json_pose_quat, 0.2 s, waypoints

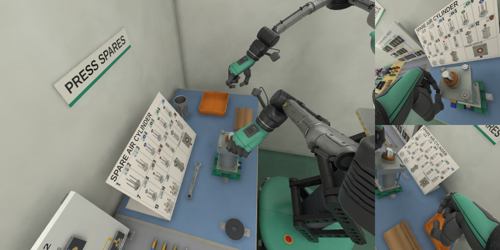R 480 -226 230, -1 1 -100, 90 43 0, 8, tips 17 30 106, 18 64 108, 6 44 74, -10 40 66, -21 39 60. L 442 78 185, 1 0 -100, -82 -57 -1, 2, tips 17 -34 106, 18 -59 107, 6 -44 67, -10 -40 59, -21 -39 54. Base. Camera 475 452 729, 25 -63 -74, -96 -26 -10
{"right": {"position": [0.480, -0.226, 0.230], "rotation": [0.005, -0.535, -0.845, -0.002], "gripper": 0.008, "thumb": [0.017, 0.030, 0.106], "index": [0.018, 0.064, 0.108], "middle": [0.006, 0.044, 0.074], "ring": [-0.010, 0.040, 0.066], "little": [-0.021, 0.039, 0.060]}, "left": {"position": [0.442, 0.078, 0.185], "rotation": [0.004, -0.885, 0.466, -0.004], "gripper": 0.002, "thumb": [0.017, -0.034, 0.106], "index": [0.018, -0.059, 0.107], "middle": [0.006, -0.044, 0.067], "ring": [-0.010, -0.040, 0.059], "little": [-0.021, -0.039, 0.054]}, "base": [0.000, 0.000, 0.000]}

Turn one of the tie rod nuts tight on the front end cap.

{"right": {"position": [0.481, -0.227, 0.229], "thumb": [0.017, 0.031, 0.106], "index": [0.017, 0.063, 0.108], "middle": [0.006, 0.043, 0.073], "little": [-0.021, 0.039, 0.059]}, "left": {"position": [0.444, 0.077, 0.185], "rotation": [0.002, -0.777, 0.629, -0.005], "gripper": 0.000, "thumb": [0.018, -0.043, 0.102], "index": [0.019, -0.050, 0.103], "middle": [0.006, -0.044, 0.064], "ring": [-0.010, -0.041, 0.058], "little": [-0.021, -0.040, 0.052]}}
